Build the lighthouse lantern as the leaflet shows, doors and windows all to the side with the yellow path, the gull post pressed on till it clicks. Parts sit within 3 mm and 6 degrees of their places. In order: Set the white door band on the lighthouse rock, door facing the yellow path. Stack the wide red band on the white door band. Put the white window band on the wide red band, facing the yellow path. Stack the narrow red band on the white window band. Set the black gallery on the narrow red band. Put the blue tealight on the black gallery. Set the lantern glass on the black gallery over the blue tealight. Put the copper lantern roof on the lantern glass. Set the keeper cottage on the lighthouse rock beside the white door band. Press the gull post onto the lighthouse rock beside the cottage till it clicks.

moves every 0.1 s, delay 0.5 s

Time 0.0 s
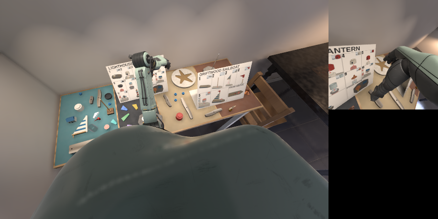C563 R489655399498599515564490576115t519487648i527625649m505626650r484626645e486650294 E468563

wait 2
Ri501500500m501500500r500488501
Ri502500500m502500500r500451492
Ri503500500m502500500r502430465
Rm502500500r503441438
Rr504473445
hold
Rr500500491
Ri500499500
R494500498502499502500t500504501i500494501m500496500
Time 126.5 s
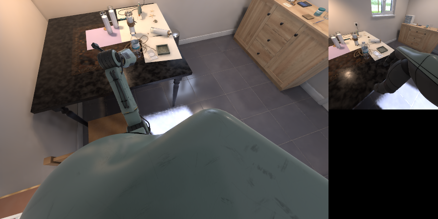C563 R439635397459584535565500576049t520509649i519603650m508553589r487548580e470647292 E453563

E658500
E663500
E661500
E652500
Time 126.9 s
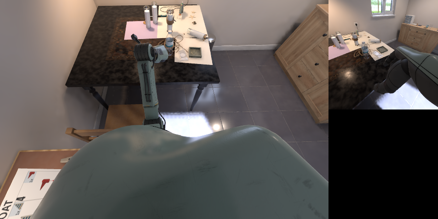C563 R497635408473584547587500550049t520509649i519603650m508553589r487548580e492647299 E472563

E636500
E613500
E586500
E555500
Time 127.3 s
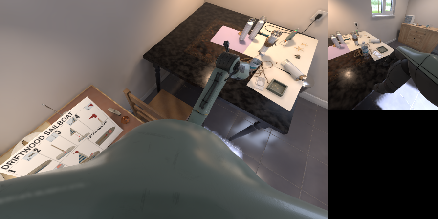C563 R610635370509584553599500483049t520509649i519603650m508553589r487548580e537647290 E511563

hold
hold
hold
hold
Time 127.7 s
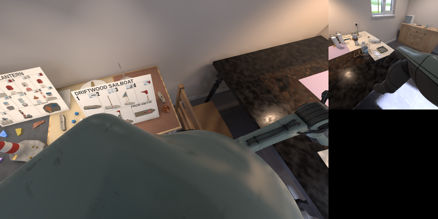C563 R668635288537584539573500432049t520509649i519603650m508553589r487548580e562647261 E545563

hold
hold
R498500501500499500500t500501500i500499500
R491501508501495499500t500505500i500496500
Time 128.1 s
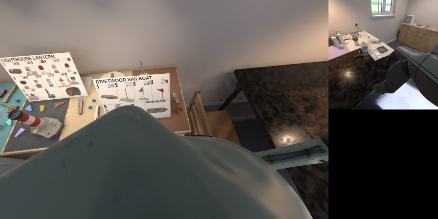C563 R674635264542584534563500422049t520509649i519603650m508553589r487548580e566647252 E553563

R482502516501491499500t500506500i500494500
R471503526502485498500t500505500i500495500
R463504535503480498500t500504500i500495500
R458505539503477498500t500499500i500499500
R456505540503476498500t500504500i500495500m500500499r500500499
R456506541503476499500t500501500i500499500m500500501r500501500
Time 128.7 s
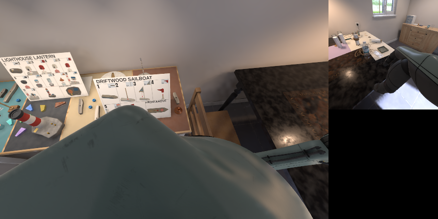C563 R672635265541584536565500424047t519511649i519602650m508553589r487548580e564648252 E553563

R456506542503475500500i500499500m500500501r500500501
R456505542503475500500t501506500i501494500m500500499r500500499
R456505542503475500500t500501500i500499500m500500499r500499500
R456505542503475500500i500501500m500499500
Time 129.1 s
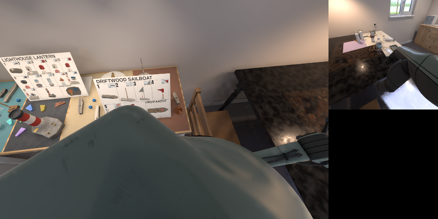C563 R657637280532581548584500445039t520516649i519596650m508553589r487548580e553654250 E553563

R456505542503475501500m500500501r500500501
R456505542502475501500
R457505543502476501500
R456505543501476501500
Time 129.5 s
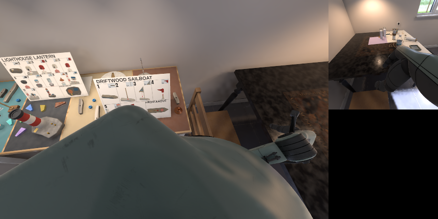C563 R636639298513579560598499479036t520518649i519593650m508553590r487548580e541659249 E553563

R455506543501475501500
R455506543501475501500
R456506543500476501500
R455507544500476500500
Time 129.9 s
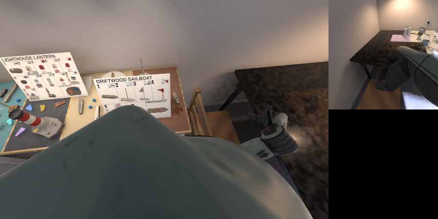C563 R616641317490577563599500516035t519518649i519594650m508552590r487548580e535660250 E553563

R455508544501475500500
R455510543501475501500
R455511543501476501500
R455514542501476501500
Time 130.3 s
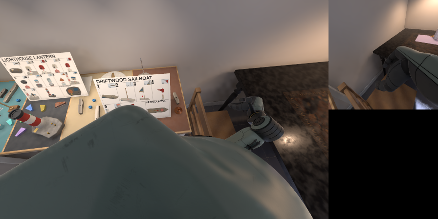C563 R595644335468577555587500550036t519518649i519594650m508553590r487548580e534660253 E553563

R455516542501476501500
R454518542501476501500
R454520541501476502500
R456521540500476502500
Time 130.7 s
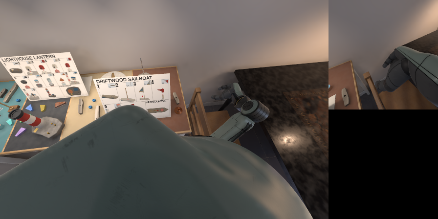C563 R571648356448577538559500581036t519518649i519594650m508553590r487548580e535658263 E553563

R458522538500477502500
R461521534501480501500
R465520530501482501500
R468518527500484502500
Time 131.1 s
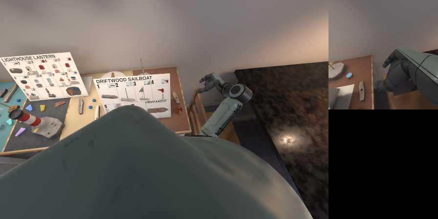C563 R553655371438576519530500596036t519518649i519594650m508553590r487548580e536655271 E553563

R472517524500486501500
R476516522500487501500
R478515520500488501500
R481512516501491500500
